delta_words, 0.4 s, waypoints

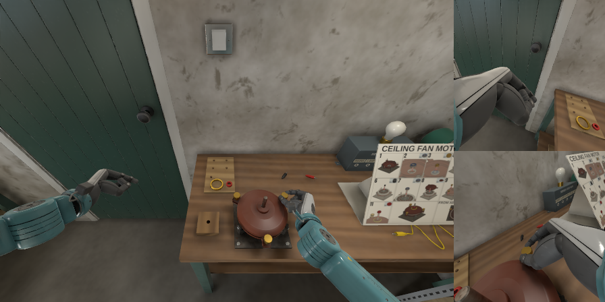R 206 534 341, -45 58 68, 84 0 54, 7, tips 15 32 124, 16 64 125, 6 44 69. L -285 431 323, 63 64 44, 57 0 -82, 0, tips 21 -44 80, 18 -48 124, 6 -44 74. Base. Head 0 43. Camera 631, 0 68 73, 100 0 0

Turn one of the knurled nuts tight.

R up 1 near 2 cw 20 close 7t505530487i505468485m500500495 L right 0t500499500i500500500m500500500 B500500500 E500500
